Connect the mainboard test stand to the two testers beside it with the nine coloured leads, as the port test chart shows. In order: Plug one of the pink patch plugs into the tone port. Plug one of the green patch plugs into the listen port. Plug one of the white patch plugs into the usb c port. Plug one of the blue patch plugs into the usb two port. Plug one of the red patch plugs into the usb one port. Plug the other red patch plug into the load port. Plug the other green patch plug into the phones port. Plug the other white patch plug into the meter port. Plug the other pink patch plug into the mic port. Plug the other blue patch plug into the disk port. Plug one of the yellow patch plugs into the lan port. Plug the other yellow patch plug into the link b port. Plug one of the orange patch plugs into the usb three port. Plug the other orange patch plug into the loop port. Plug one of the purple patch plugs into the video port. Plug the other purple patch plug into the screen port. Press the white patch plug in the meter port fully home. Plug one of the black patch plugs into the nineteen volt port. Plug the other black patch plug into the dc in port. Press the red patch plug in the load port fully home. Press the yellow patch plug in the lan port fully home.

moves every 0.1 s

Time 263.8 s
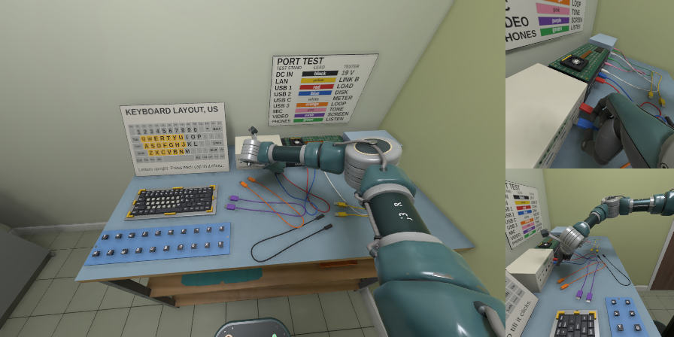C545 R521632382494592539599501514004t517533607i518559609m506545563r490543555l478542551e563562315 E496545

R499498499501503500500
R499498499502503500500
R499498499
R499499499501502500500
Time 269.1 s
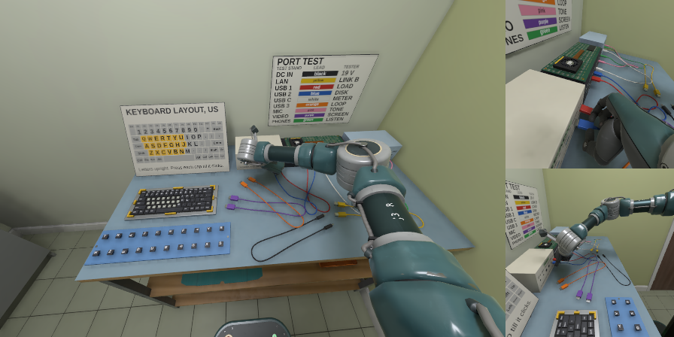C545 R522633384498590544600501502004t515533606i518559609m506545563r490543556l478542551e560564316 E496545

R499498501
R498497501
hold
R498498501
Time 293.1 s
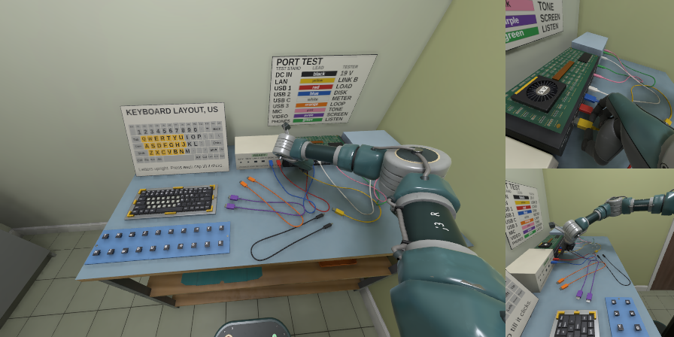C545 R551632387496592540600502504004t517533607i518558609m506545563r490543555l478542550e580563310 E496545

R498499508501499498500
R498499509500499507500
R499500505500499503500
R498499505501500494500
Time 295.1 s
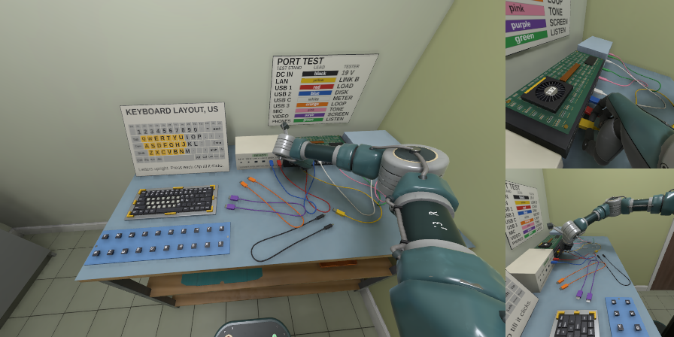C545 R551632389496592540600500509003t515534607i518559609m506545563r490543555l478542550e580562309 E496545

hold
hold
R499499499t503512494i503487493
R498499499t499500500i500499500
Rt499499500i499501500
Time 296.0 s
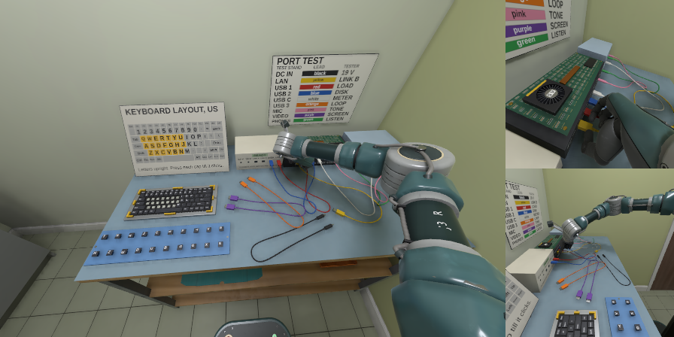C545 R551628388496592540600501509008t515530607i518562610m506545563r490543555l478542550e581560308 E496545

R501482486t502499499i499504498m500499506r500499504l500499503
R501489489m500500506r500498507l501498505
Ri500499500m500500506r500499504l501499503
Ri500499500m500499505l501498503
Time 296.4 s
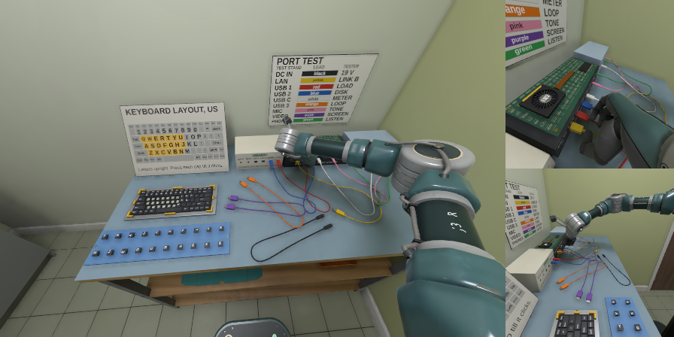C545 R551624384495592540600501509011t517529606i517565608m506544570r490541562l478540555e584558307 E496545

Rm500499504r500500502l501499503
Rm500500502
Rr500500502l500500502 B500509500
Rr500500502 B500524500
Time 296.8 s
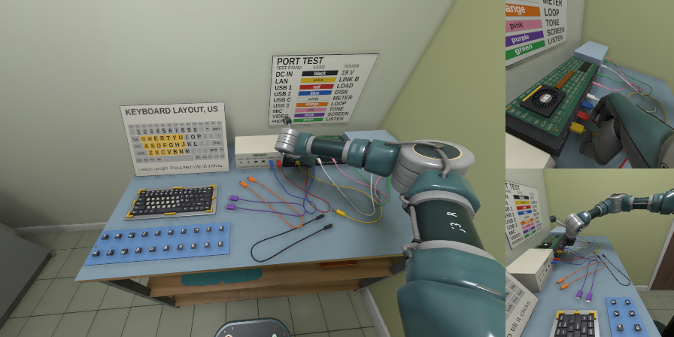C545 R551624384495592540600501509010t517529606i517565608m506543574r490540564l479539558e584558307 E496545

Rl500500501 B500541500
B500552500
B500556500
B500552500
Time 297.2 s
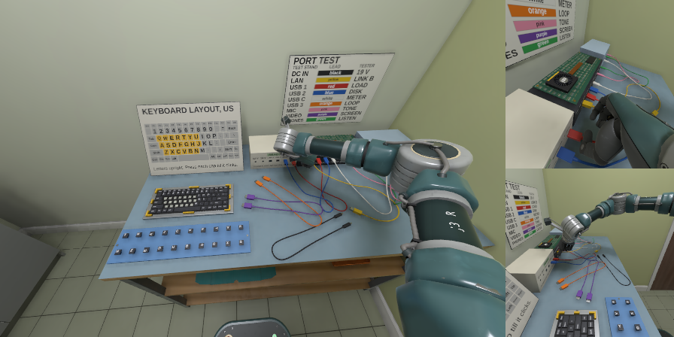C545 R550624384496592540600500510010t517529606i517565608m506543574r490540566l479538559e584558307 E496545

B500541500
B500525500
hold
R503500499
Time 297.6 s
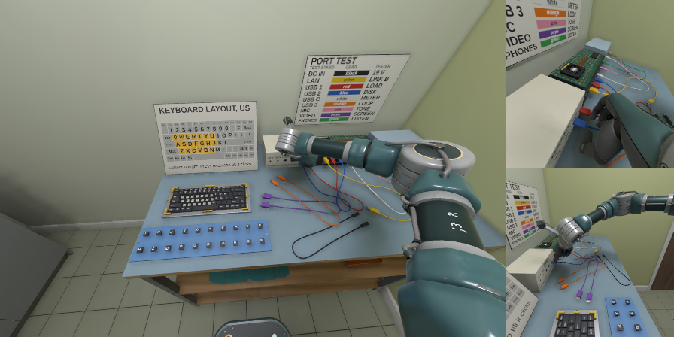C545 R552624384496592540600500509010t517529606i517565608m506543574r490540566l479538559e586558307 E496545

hold
hold
hold
hold
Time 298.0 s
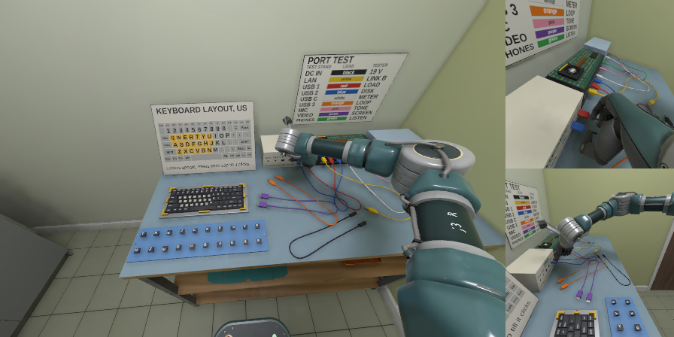C545 R551624384495592540600501509010t517529606i517565608m506543574r490540566l479538559e584558307 E496545

hold
hold
hold
R508499491500497500500t500498500i500502499
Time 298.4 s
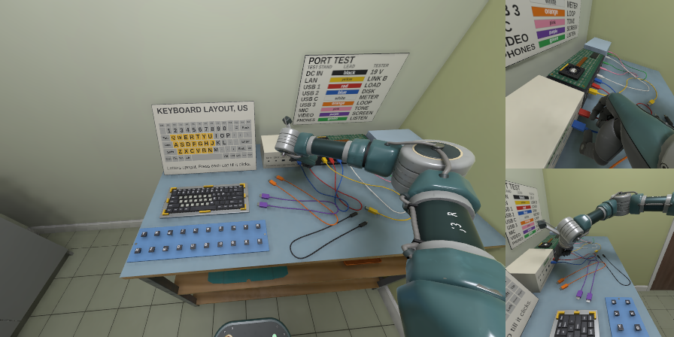C545 R551624384496592540600501509010t517529606i517565608m506543574r490540566l479538559e585558307 E496545

R518499483500493500500
R532500472501488500500i500502500
R540500464501484500500
R547500458500481500500
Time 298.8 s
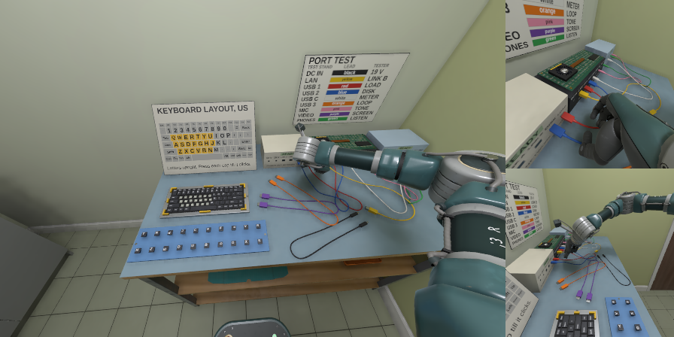C545 R563624374490591539597501525013t517527606i517567608m506544574r490540566l479538559e601557294 E496545

R549500456500480499500
R550501455500480499500
R549501455500480500500
R550500456501480500500
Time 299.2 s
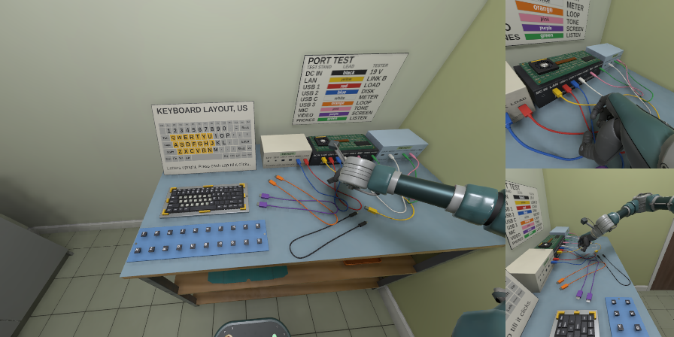C545 R583625357479592534586500551013t517527606i517567608m506544574r490540566l479538559e620556264 E496545

R550500456501480500500
R551501455500480500500
R550501456500480500500
R548501458501481500500e497499436
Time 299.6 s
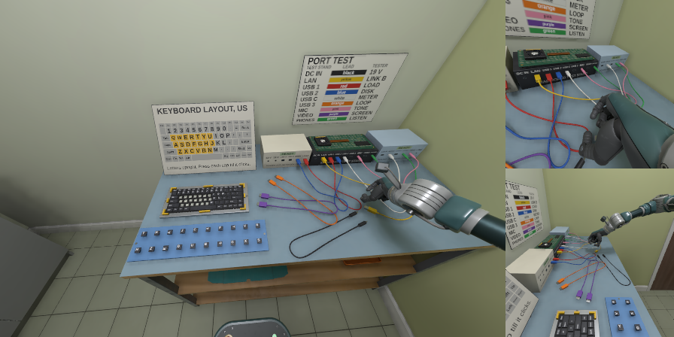C545 R601625341471592528571501571013t517527606i517567608m506544574r490540566l479538559e625556232 E496545

R543501463501483500500e495497451
R530506474501488499500
R516511486501494499500
R504510495
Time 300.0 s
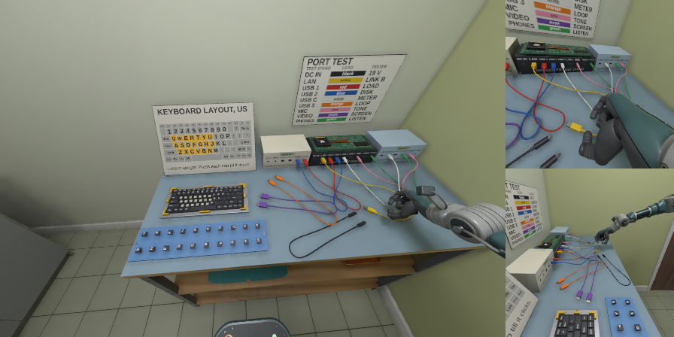C545 R616628328466591523554500584013t517527606i517567608m506544574r490540566l479538559e624556219 E496545

R501504499500499500500
hold
hold
R498500499
hold
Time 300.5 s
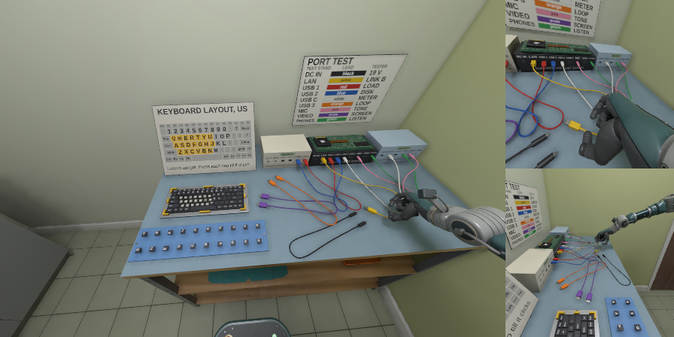C545 R617630327465591522554500584013t517527606i517567608m506544574r490540566l479538559e624556218 E496545

hold
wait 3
R497500500
hold
hold
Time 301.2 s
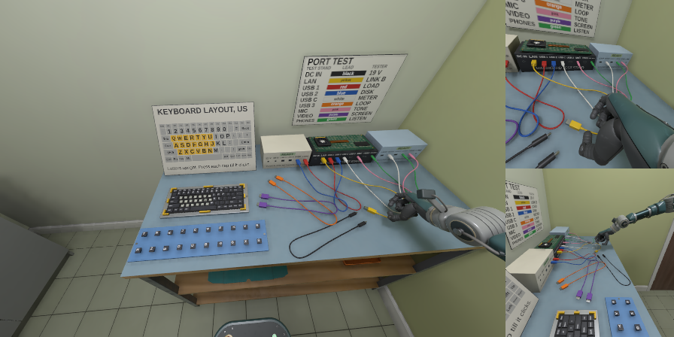C545 R617630327465591522554500584013t517527606i517567608m506544574r490540566l479538559e624556218 E496545

hold
R496505504501500499500
R494512508502501498500
R491519512504501497500
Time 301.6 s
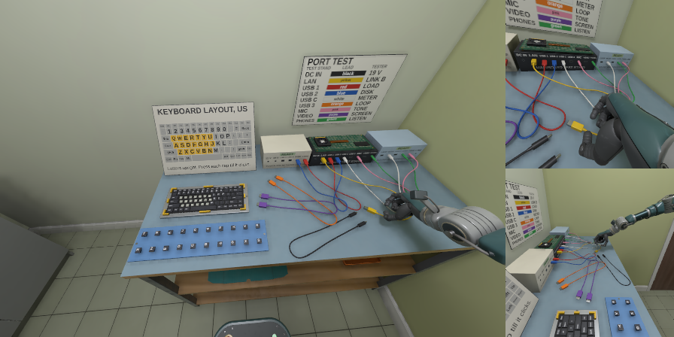C545 R616632329467591523554498584013t517527606i517567608m506544574r490540566l479538559e624556221 E496545

R490522512505501497500
R491522510504501497500
R495520506
R497516502
